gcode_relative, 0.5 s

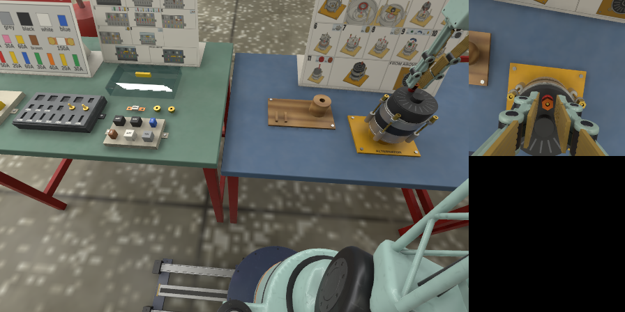R 618 -312 1026, 1 -1 -100, -3 -100 1, 26. Base. Camera 49 214 1443, 53 3 -85, 7 -100 0

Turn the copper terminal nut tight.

G91 G1 X-0.5 Y0.2 Z58.6 A0.0 B0.0 C0.0 S50.1
